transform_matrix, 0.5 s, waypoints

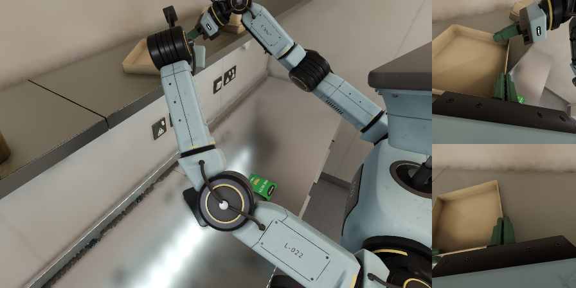R 697 -163 1630, 72 33 -61, 41 -91 0, 2. L 604 -44 1630, 36 -79 -49, -91 -42 0, 2. Camera 228 498 1917, 34 -66 -66, -88 -48 3
right matrix: 0.556 0.410 0.723 0.697 0.248 -0.912 0.327 -0.163 0.793 -0.002 -0.609 1.630; gripper: 0.002
left matrix: 0.210 -0.908 0.364 0.604 -0.448 -0.420 -0.789 -0.044 0.869 0.003 -0.495 1.630; gripper: 0.002

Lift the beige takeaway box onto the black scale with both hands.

right matrix: 0.555 0.412 0.723 0.688 0.249 -0.911 0.329 -0.163 0.794 -0.002 -0.608 1.640; gripper: 0.003
left matrix: 0.206 -0.907 0.368 0.594 -0.448 -0.421 -0.788 -0.043 0.870 -0.002 -0.493 1.640; gripper: 0.005
